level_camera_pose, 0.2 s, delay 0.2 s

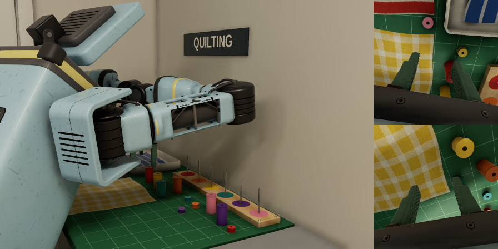R -130 322 1158, 0 100 -1, 94 0 34, 50. L -185 321 1312, 0 100 1, 94 -1 33, 50. Base. Camera 418, 0 17 99, 100 0 0
R467581540500600499594500534050 L454580578500600501594499533050 B500500500

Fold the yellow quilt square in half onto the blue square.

R467580540 B441501529
